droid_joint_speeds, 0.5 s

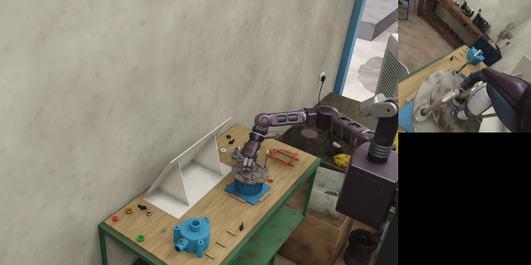R joints 83 36 -89 79 117 -63 -58, 522 -61 136, -2 2 -100, -6 100 2, 49, tips 12 8 105, 20 70 106, 6 70 105, -8 34 53, -18 33 47. Torso joints 740. Base. Camera -137 1255 1238, 49 -68 -54, -80 -60 5

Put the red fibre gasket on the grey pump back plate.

[0.25, 0.16, 0.12, 0.19, 0.02, -0.16, 0.35, 0.74, 0.002, 0.024, 0.000, 0.000, -0.030, 0.000, 0.000, -0.030, 0.000, 0.000, 0.000, 0.003, -0.001, -0.002, 0.007, 0.000, 0.000, 0.000, 0.000]
